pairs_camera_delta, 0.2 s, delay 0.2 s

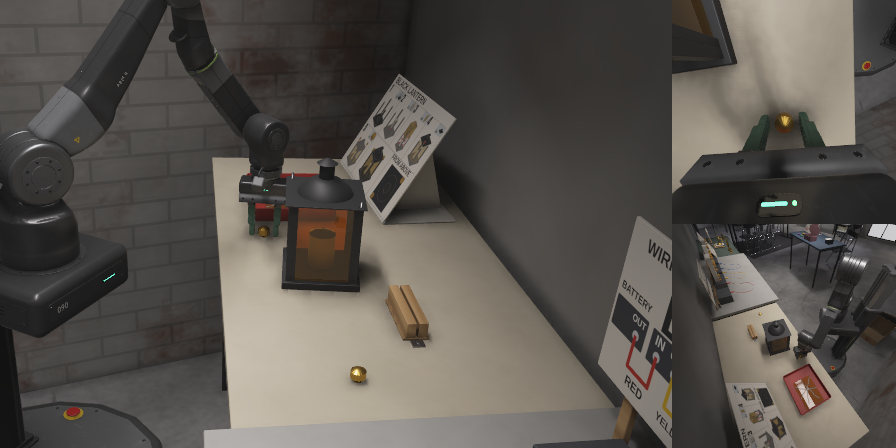R -162 13 1675, -7 91 42, -100 -7 -2, 42. Base. Camera 738, 8 -91 -42

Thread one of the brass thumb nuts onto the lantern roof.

position x=+0 y=+1 z=+0 rotation rx=+0.4 ry=+0.0 rz=+0.1 grip=-42 | base forward=+0 left=+0 turn_left=+0.0
